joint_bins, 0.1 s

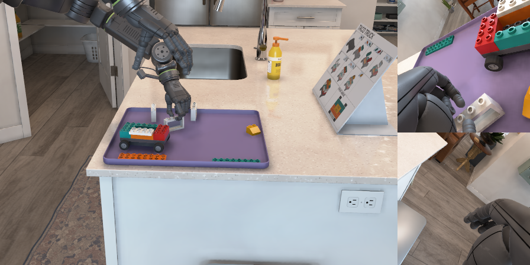R joints 120 29 -118 101 -103 61 -103, 576 -81 339, 0 0 -100, 100 0 0, 81, tips 13 -10 103, 18 89 104, 3 90 105, -11 90 102, -24 88 86. L joints 51 66 -80 73 122 -38 -67, 504 395 38, 0 0 -100, -67 74 0, 9, tips 14 -24 91, 15 -55 92, 6 -37 62, -8 -33 55, -17 -33 50. Torso joints 908. Base. Camera 779 -954 588, -14 91 -40, 99 15 1

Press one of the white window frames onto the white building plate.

128 128 128 128 128 128 128 255 128 128 128 128 128 128 128 128 128 128 128 128 128 128 128 128 128 128 128 128 128 128 16 128 128 128 128 130 128 128 128 128 128 128 128 128 128 128 128 128 128 128
